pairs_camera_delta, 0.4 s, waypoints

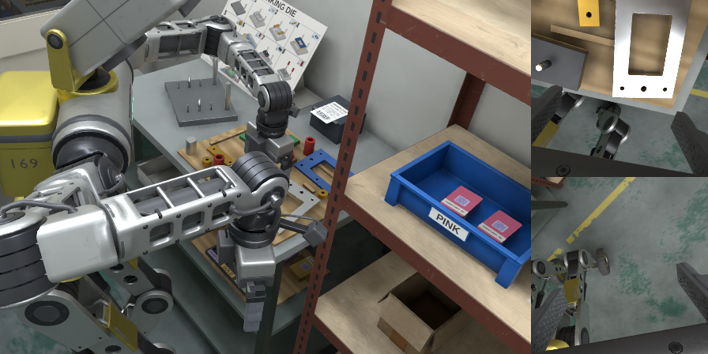R -29 165 839, -10 76 65, 16 65 -74, 110. L -1 -11 1330, -10 75 65, 63 56 -54, 110. Base. Camera 985, 10 -76 -65

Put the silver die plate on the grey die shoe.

R: position x=+0 y=+0 z=+0 | L: position x=+53 y=+61 z=+66 rotation rx=+3.9 ry=-8.8 rz=-5.2 | base forward=+0 left=+0 turn_left=+0.0
